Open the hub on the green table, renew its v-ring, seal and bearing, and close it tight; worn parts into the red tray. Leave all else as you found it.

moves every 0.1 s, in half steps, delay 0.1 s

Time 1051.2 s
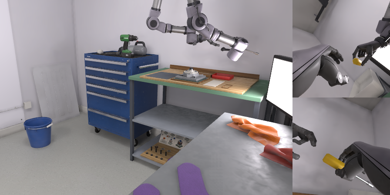C517 R660527655531535589543412520022t515527624i522564625m505564625r488543556l472540551e573490586 L637519682582551472460584537049t515485624i523422625m505422625r489460566l473462559e514489702

L492490556500478533500
L492488556500476533500
L494488557500476535500
L494488557500476535500
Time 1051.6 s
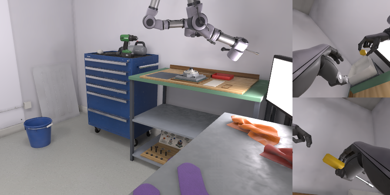C517 R660527655531535589543412520022t515527624i522564625m505564625r488543556l472540551e573490586 L634517694570569483436572528049t515485624i523422625m505422625r489460566l473462559e507488698

L492488567502474540500
L490490581501468551500
L488488595501464560500
L486484603501460566500
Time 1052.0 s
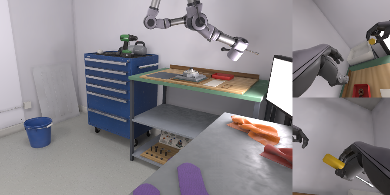C517 R660527655531535589543412520022t515527624i522564625m505564625r488543556l472540551e573490586 L631516709546588493413547513049t515485624i523422625m505422625r489460566l473462559e509488696

L475482603502456564500
L458478593500456557500
R500500500 L433478575500462544500
L413476553500472524500
